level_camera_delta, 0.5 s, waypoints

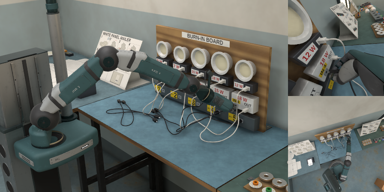R 347 691 1525, 50 53 68, 63 31 -71, 4, tips 15 33 124, 16 59 125, 7 46 62. Base. Camera 802, -2 38 93, 100 5 0

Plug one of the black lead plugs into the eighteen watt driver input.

R506499504498499501496t501507498i501493498m500500500 B500500500
